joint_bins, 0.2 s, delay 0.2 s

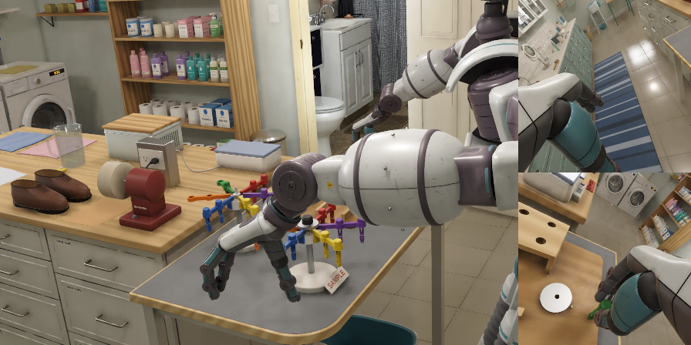R joints 75 89 -99 79 73 -23 35, 521 -839 83, 0 0 -100, 89 -46 0, 13, tips 22 41 154, 34 73 155, 9 76 154. L joints 84 113 -80 123 84 -46 15, 423 601 335, 0 0 -100, -100 0 0, 119, tips 21 14 152, 30 -130 154, 6 -130 154. Torso joints 554. Base. Camera 2 1582 952, 35 -87 -35, -94 -33 -9

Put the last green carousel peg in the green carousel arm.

129 130 130 130 131 126 123 0 129 135 126 127 126 127 128 125 127 128 128 128 128 128 128 128 255 128 128 128 128 128 128 128 128 128 128 128 128 128
